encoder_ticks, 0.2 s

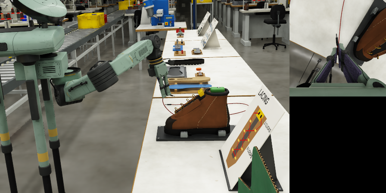R joints 64 110 -69 116 -74 92 36, 673 -7 153, 23 -1 -97, 34 -94 9, 3. Torso joints 617. Base. Camera 463 -1659 647, 7 95 -29, 100 -8 -5
2776,3297,1265,3367,1202,3100,2462,3,617,0,0,2048

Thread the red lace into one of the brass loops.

2843,3297,1297,3417,1189,3074,2706,0,618,0,0,2048
